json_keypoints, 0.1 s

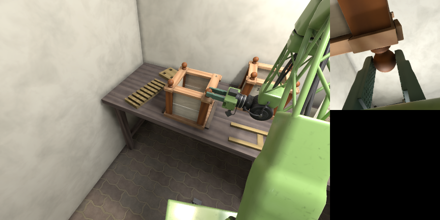R 629 103 261, 31 95 0, -95 31 0, 32. Base. Camera 20 208 723, 69 12 -71, 17 -99 0
{"arm": {"points": [591.5, -10.6, 261.8, 653.8, 95.2, 261.2, 604.7, 111.4, 261.3]}, "base": [0.0, 0.0, 0.000]}

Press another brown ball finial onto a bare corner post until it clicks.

{"arm": {"points": [591.8, -11.0, 255.3, 648.1, 96.7, 254.7, 610.8, 109.1, 254.7]}}
